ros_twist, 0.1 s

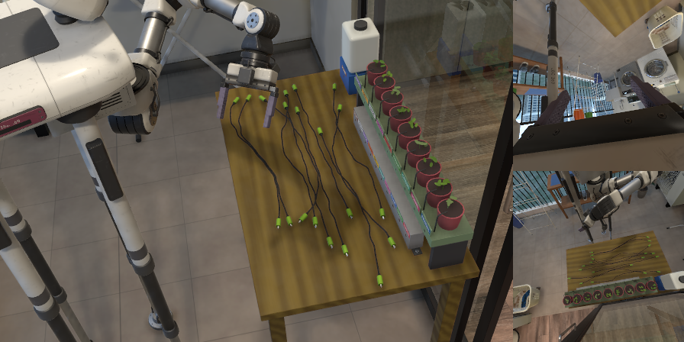R 452 -203 373, -55 -45 -71, 62 -78 2, 110. Base. Camera 37 -1233 1335, 27 64 -72, 88 -47 -10

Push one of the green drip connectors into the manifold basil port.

twist: {linear: {x: -0.007, y: -0.170, z: 0.080}, angular: {x: 0.12, y: 2.01, z: 1.37}}
gripper: {position: 0.110}
cmd_vel: {linear: {x: 0.000, y: 0.000}, angular: {z: 0.00}}
